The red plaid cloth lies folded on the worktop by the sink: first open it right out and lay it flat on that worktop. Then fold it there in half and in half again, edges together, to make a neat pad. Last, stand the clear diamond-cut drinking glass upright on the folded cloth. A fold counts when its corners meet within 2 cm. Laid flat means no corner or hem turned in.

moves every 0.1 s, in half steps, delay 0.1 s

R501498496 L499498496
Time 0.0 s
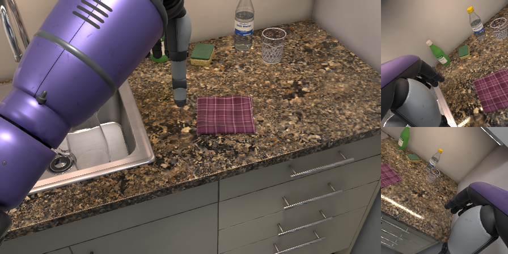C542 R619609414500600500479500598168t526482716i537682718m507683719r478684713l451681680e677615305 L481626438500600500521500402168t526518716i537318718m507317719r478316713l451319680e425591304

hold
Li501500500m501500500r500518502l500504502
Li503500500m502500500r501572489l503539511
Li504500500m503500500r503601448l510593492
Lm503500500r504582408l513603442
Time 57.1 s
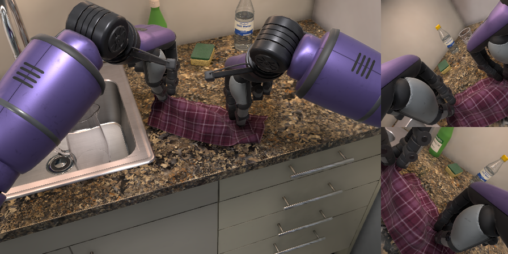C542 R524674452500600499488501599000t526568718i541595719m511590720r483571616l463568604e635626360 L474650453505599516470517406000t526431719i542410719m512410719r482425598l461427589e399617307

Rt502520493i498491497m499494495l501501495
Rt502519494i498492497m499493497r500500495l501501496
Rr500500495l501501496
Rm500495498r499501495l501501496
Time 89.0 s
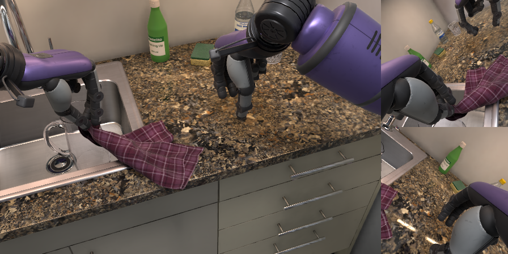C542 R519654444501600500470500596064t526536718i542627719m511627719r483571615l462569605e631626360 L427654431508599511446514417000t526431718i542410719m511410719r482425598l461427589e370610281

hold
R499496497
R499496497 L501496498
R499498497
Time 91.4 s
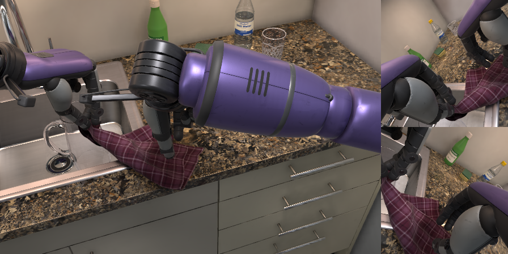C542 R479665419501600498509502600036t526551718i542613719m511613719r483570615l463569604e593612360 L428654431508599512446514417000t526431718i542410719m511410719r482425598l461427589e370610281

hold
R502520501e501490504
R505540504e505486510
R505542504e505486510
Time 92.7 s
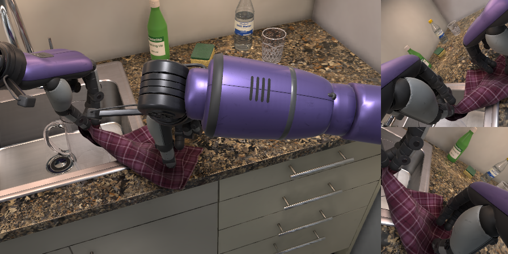C542 R479674420500600499509501600036t526550718i541612719m511613719r483570615l463569604e597609364 L427654431508599512446514417000t526431718i542410719m511410719r482425598l461427589e370610281

hold
R501510496t500505500i500496500m500496500
Rt500505500i500496500m500496500
Ri500496500m500496500
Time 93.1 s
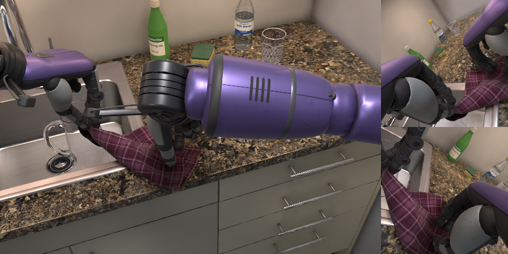C542 R479674420500600499509501600026t526555718i541608719m511608719r483570615l463569604e597609364 L427654431508599512446514417000t526431718i542410719m511410719r482425598l461427589e370610281

Rt500505500i500496500m500496500
Rt500505500i500501500m500496500
Rt500505500m500496500
Rt500505499m500496500
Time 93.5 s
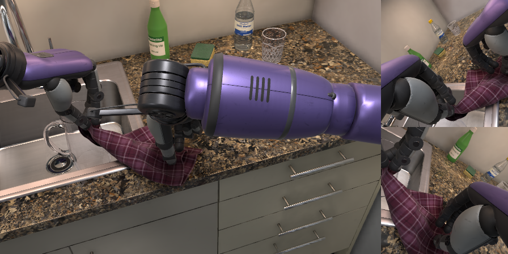C542 R479674420500600499509501600017t526561718i542606719m511603719r483570615l463569604e597609364 L427654431508599512446514417000t526431718i542410719m511410719r482425598l461427589e370610281

Rt500506499m500496500
Rt500505500m500496501
Ri500501500m500496500
Rt500504500m500495500
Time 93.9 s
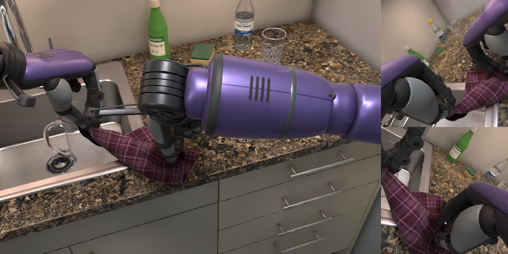C542 R478674420500600499509501600010t526566718i541606719m511598719r483570615l463569604e597609364 L427654431508599512446514417000t526431718i542410719m511410719r482425598l461427589e370610281

Rt500505500m500495500
Rt500505500i500502501m500495500
Rt500505500m500495500
Rt500502499i500501500m500498499
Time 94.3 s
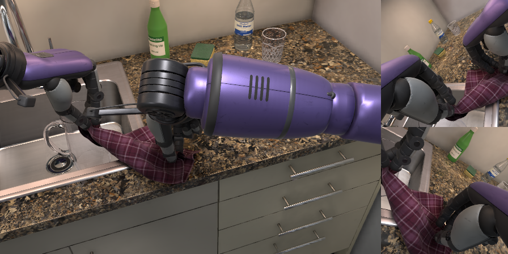C542 R478674420500600498509502600005t526569718i541607719m511594720r483570615l463569604e597608364 L427654431508599512446514417000t526431718i542410719m511410719r482425598l461427589e370610281

R503510497t501510496i500497499m500495497r500500497l500500498
Rt501517494i500494498m499491496r500500495l501500495
Rt502520493i499492498m499490495r500500495
Rm499490496r500500495l501501496
Rr500501495l501501496
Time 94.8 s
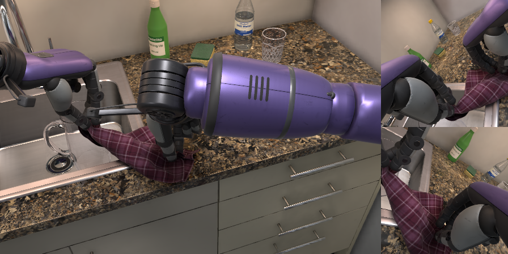C542 R479674420500600498509502600000t527572717i541602718m511594719r483570611l463569600e597608363 L427654431508599512446514417000t526431718i542410719m511410719r482425598l461427589e370610281

Rr500501495l501501496
Rr499501495l500501496
Rr499501495l500501496
Rr499501495l500501496
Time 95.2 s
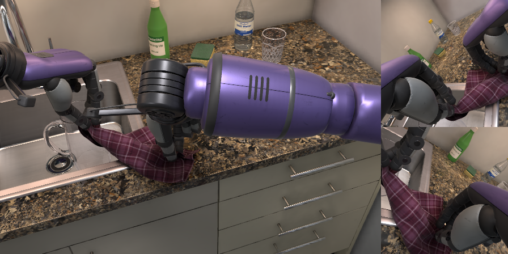C542 R479674420500600498509502600000t527572717i541602718m511594719r483571605l463570595e597608363 L427654431508599512446514417000t526431718i542410719m511410719r482425598l461427589e370610281

Rr500502496l500501496
Rl500501497
Rr499502498l500502498
Rr499503498
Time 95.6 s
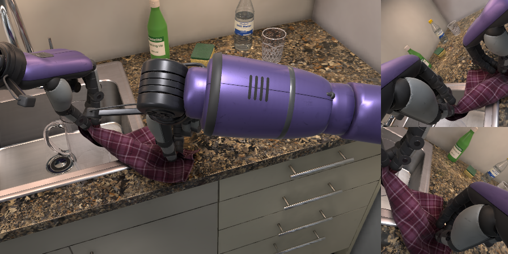C542 R478674420500600498509502600000t527572717i541602718m511594719r483573599l462572589e597608363 L427654431508599512446514417000t526431718i542410719m511410719r482425598l461427589e370610281

hold
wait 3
R503498497e494488504
R503482497e496466516
R503466499500498500500e498450523
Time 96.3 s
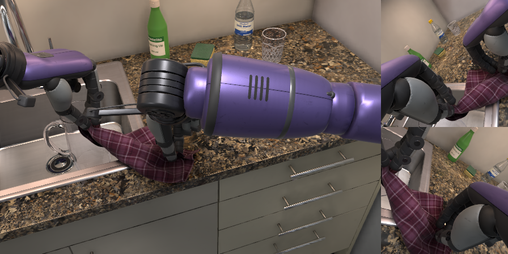C542 R479674420500600498509502600000t527572717i541602718m511594719r482575598l461574589e597607364 L427654431508599512446514417000t526431718i542410719m511410719r482425598l461427589e370610281

R500452500502496501500e499440527
R501444504506492500500e504430531
R502438511511486498500e512426532
R504450512510488497500e509446522
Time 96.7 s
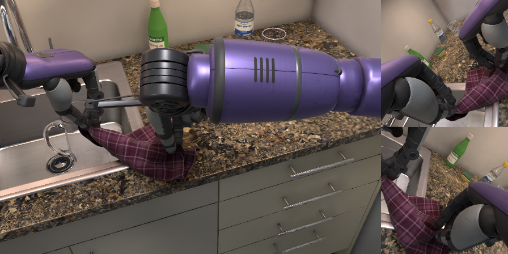C542 R479666421500600502506498600000t528574717i540601717m511594720r482575598l461574589e600596370 L427654431508599511446514417000t526431718i542410719m511410719r482425598l461427589e370610281

R503474503503494499500t500515495
R501496498
hold
hold
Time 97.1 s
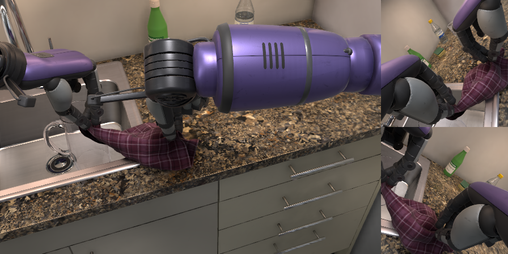C542 R479660423500600507500493600000t529576716i540600717m511594720r482575598l461574589e602588374 L427654431508599512446514417000t526431718i542410719m511410719r482425598l461427589e370610281

hold
R501496496
R503496497
R503498497
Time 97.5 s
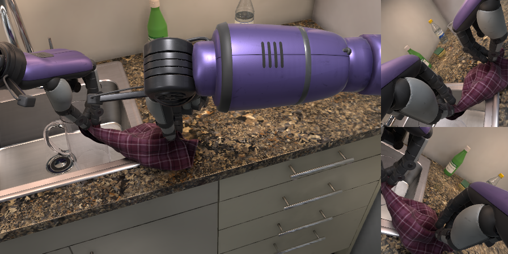C542 R479660423500600506500494600000t529576716i540600717m511594720r482575598l461574589e602588374 L427654431508599512446514417000t526431718i542410719m511410719r482425598l461427589e370610281

hold
hold
hold
R499520491496506501500e483498494
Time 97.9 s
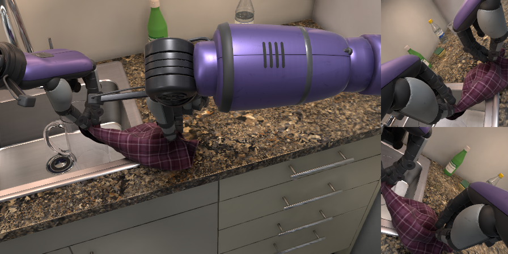C542 R479660423500600506500494600000t529576716i540600717m511594720r482575598l461574589e602589374 L427654431508599511446514417000t526431718i542410719m511410719r482425598l461427589e370610281

R498540487489510500500e475492493
R499548485489512500500e472502490
R500540489491510501500
R502532490
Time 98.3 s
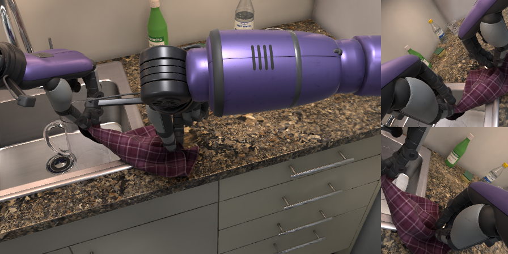C542 R479668420500600500507500600000t529576716i540600717m511594720r482575598l461574589e599587373 L427654431508599512446514417000t526431718i542410719m511410719r482425598l461427589e370610281

R502524494
R501522496500500500500
R501522498
R501514498
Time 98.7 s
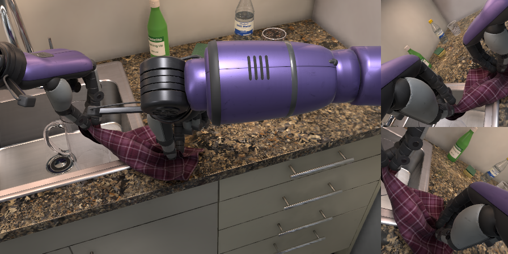C542 R479674420500600498509502600000t529576716i540600717m511594720r482575598l461574589e598591372 L427654431508599512446514417000t526431718i542410719m511410719r482425598l461427589e370610281

hold
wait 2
Rt499513495
Rt498502498i500504501m500499497r500499503l502498503
Rt498484501i501511502m500513499r500498507l503494507
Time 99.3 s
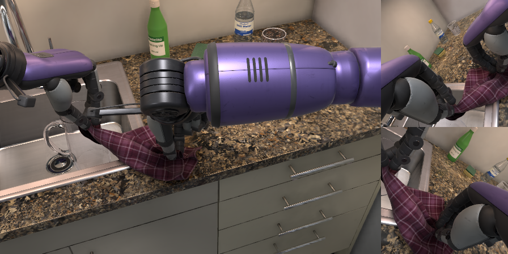C542 R479674420500600498509502600000t529576716i540599717m511594720r482575598l461574589e598591371 L427654431508599512446514417000t526431718i542410719m511410719r482425598l461427589e370610281

Rt497476501i501515502m500517499r500496514l501498510
Rt497474502i501514502m500521502r500498508l500498507
Rt499480501i502513502m500516501
Rt500487500i502510502m500511501r500500504l500500503
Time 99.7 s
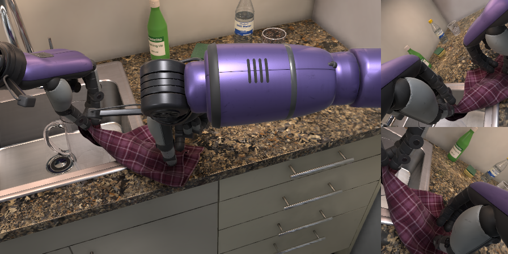C542 R479674420500600498509502600030t526554717i540610718m511611718r483571610l462570599e598592371 L427654431508599512446514417000t526431718i542410719m511410719r482425598l461427589e370610281

Rt500496500i501508502l501500503
Rt500503500r500500504l501500503
Rt500508500i500502501m499500500l501499502
Rt501513498i500497499m500495499r500500497l501500498
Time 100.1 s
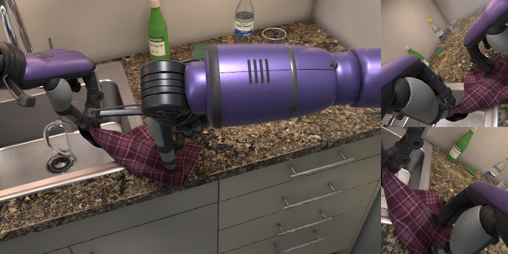C542 R479674420500600499509501600048t526544717i541616719m511621719r483571614l462569602e598592371 L427654431508599512446514417000t526431718i542410719m511410719r482425598l461427589e370610281

Rt501516497i499494499m500492498r500500495l501501496
Rt501512497r500500495l502501496
Rt499493502i500503501m500502501r500500504l500499504
Rt499487503m500502502r500500504l500498504
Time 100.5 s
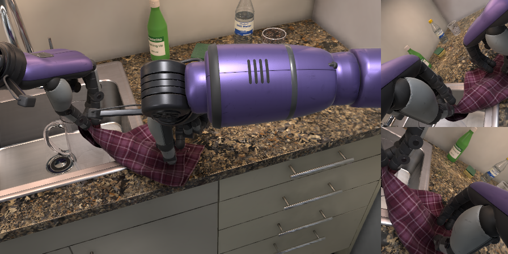C542 R479674420500600499509501600025t527561715i541611718m511614717r483571610l463569599e599592371 L427654431508599511446514417000t526431718i542410719m511410719r482425598l461427589e370610281

Ri501506502r500500504l500500503
R501506496i501506502l501500501
Rt500496501i501506502
Rt500497500i501506502l500500501
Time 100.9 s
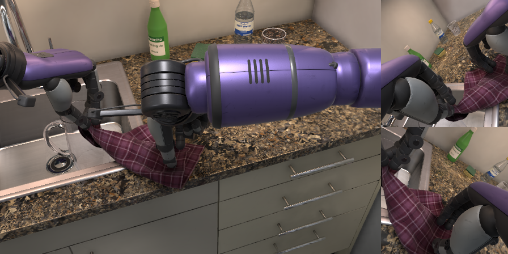C542 R479674420500600499509501600038t526550717i541613719m511615719r483571615l463568603e598592371 L427654431508599512446514417000t526431718i542410719m511410719r482425598l461427589e370610281

Rt500499500i501506502
Ri501506502
Ri501507502
Rm501501501
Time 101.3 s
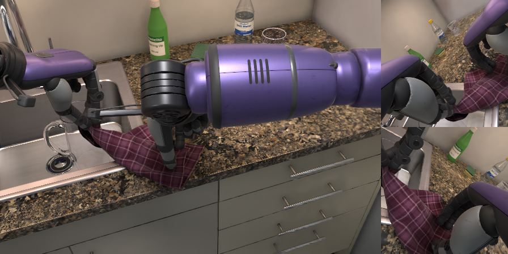C542 R479674420500600499509501600041t526548718i541614719m511615719r483571615l462568604e598592371 L427654431508599512446514417000t526431718i542410719m511410719r482425598l461427589e370610281

Ri502507501
Rm500500499
Rm499500500
Rm499500500
R501506498
R501490498i500505501
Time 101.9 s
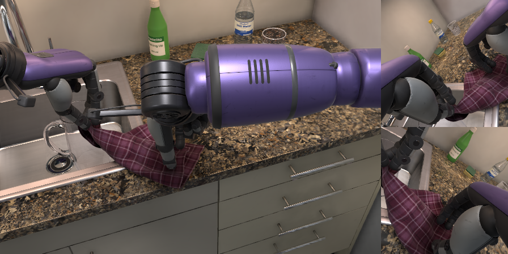C542 R479674420500600499509501600042t526548718i542616719m511616719r483571615l462568604e599592371 L427654431508599512446514417000t526431718i542410719m511410719r482425598l461427589e370610281

R503472499
R503456499i499500500e490480503
R501454496i499496499e490474505
R499468496i500495499e487486500
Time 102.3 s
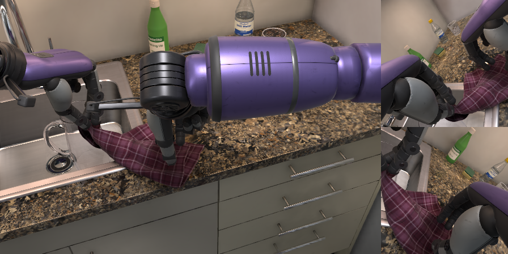C542 R479670420500600498509502600044t526548718i542620720m511616719r483571615l462568604e599589372 L427654431508599511446514417000t526431718i542410719m511410719r482425598l461427589e370610281

hold
hold
hold
hold
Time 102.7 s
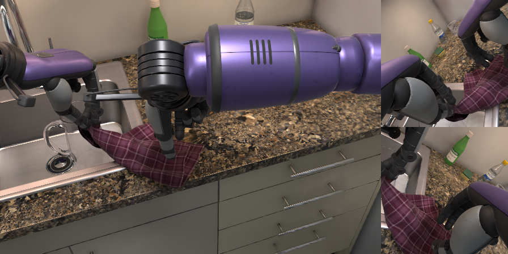C542 R479666420500600498509502600042t526548718i542616719m511616719r483571615l462568604e599587373 L427654431508599512446514417000t526431718i542410719m511410719r482425598l461427589e370610281

hold
R500502500500502500500t500505500i499495500m500495500
R501508503
R502512501500504500500t500501500i500499500m500499500
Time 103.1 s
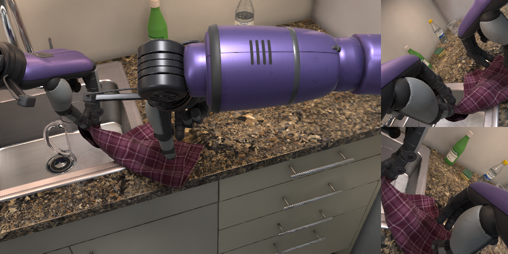C542 R479666420500600498509502600039t526549718i542614719m511614719r483571615l462568604e598587373 L427654431508599512446514417000t526431718i542410719m511410719r482425598l461427589e370610281

R504510501t500505499i500498499m500498499r500500498l501501499
R502510501502502501500t500500499i500499500m501500500r499500500l501500500
R501512503502502501500t500503500i500498500m500498500r500500499l501500499
R500518500t500505499i500497499m500497499r500501496l500501496
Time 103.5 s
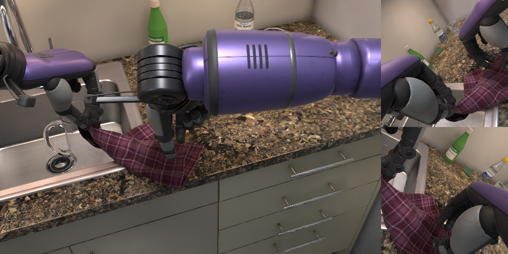C542 R479669421500600498511502599031t526554717i541611719m511611719r483571615l463569604e598589372 L427654431508599512446514417000t526431718i542410719m511410719r482425598l461427589e370610281

R501522498t501508499i500496499m500496499r500500495l501501495
R501524496t500498501i500501501m500501501r500500502l500499502
R501522496m500502501r500500504l500500503
R501514496r500500504l500500503
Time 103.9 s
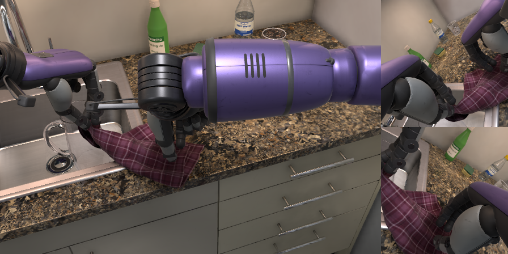C542 R479673421500600498512502599024t527558717i541608719m511608719r483570612l463569601e597591371 L427654431508599512446514417000t526431718i542410719m511410719r482425598l461427589e370610281

Rt500498500l501500501
Rm500502501
Rt500498500i501503500
R501506496
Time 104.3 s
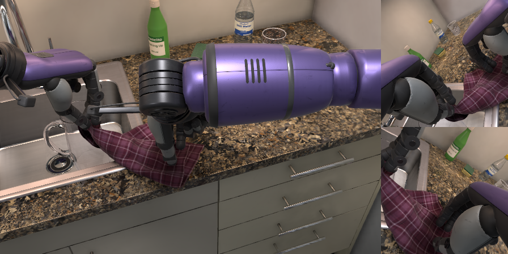C542 R479674421500600499512501599029t526554717i541609719m511609719r483570616l463568604e597592371 L427654431508599512446514417000t526431718i542410719m511410719r482425598l461427589e370610281

R501492496i501504501m501503501
R501480496e489490500
R501480498e489488500
Ri500499500m500499500
hold
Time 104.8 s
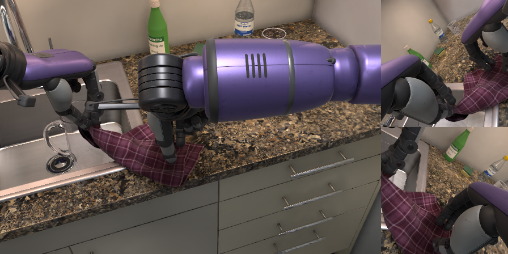C542 R479672421500600499512501599033t526553718i542612720m512612720r483570616l463568604e598590372 L427654431508599511446514417000t526431718i542410719m511410719r482425598l461427589e370610281

Rt500501500
hold
hold
Rt500499500m499501500
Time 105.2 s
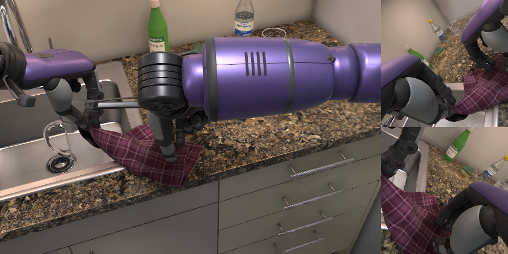C542 R479672421500600498512502599031t526554718i542611720m512611720r483570616l463568604e597590372 L427654431508599511446514417000t526431718i542410719m511410719r482425598l461427589e370610281

R501498496
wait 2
R501502496
R501510496
R501516496
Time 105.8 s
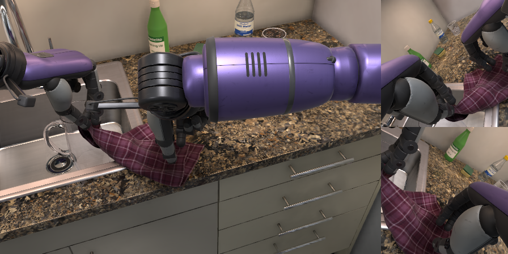C542 R479672421500600498512502599033t526553718i542611720m511612720r483570616l463568604e598590372 L427654431508599512446514417000t526431718i542410719m511410719r482425598l461427589e370610281

R501516498
R501510498
Ri500502500m501501500
hold
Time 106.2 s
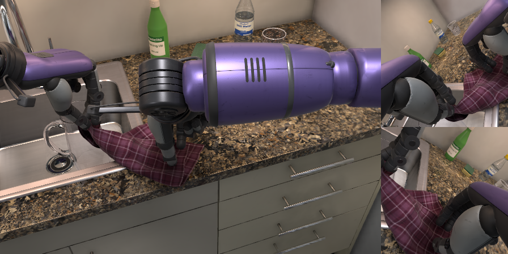C542 R479674421500600499512501599032t526552718i542610719m511611719r483570616l463568604e597592371 L427654431508599512446514417000t526431718i542410719m511410719r482425598l461427589e370610281

R501508496
Ri500502500m500502501
Rt500505500i500496500m500496500
Ri500497500
Rt500505500i500496500
Rt500505500i500496501m500496501
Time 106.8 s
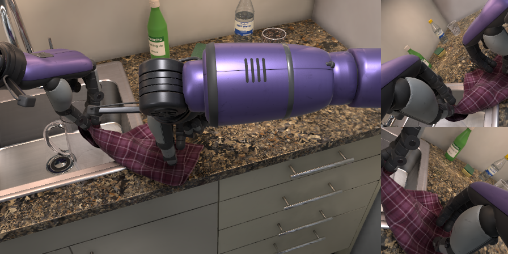C542 R479674421500600499512501599026t526555718i542608719m511608719r483570616l463568604e597592371 L427654431508599512446514417000t526431718i542410719m511410719r482425598l461427589e370610281

hold
Rt501505500i500495500m500496500
Rt500505500i500494500m500495500
Rt500505500i500494500m500495500
